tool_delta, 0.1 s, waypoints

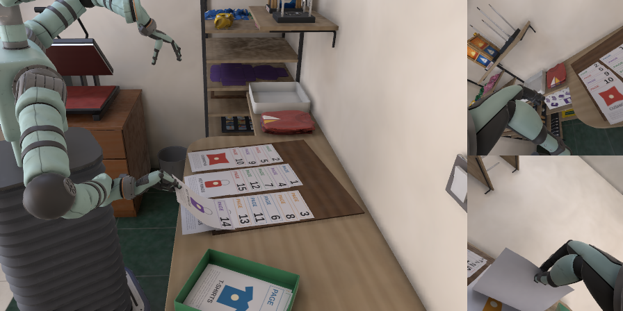R -161 599 869, 80 57 20, 59 -80 -10, 0, tips 12 33 105, 14 44 106, 5 37 58. L -241 357 1330, 0 100 0, -84 0 -54, 81, tips 13 10 103, 18 -89 104, 3 -90 105. Base. Camera 722, 0 49 87, 100 0 0

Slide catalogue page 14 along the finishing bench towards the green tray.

R499476504506499500500t500506498i501494498m500500500 L499499500500500500500 B499500500
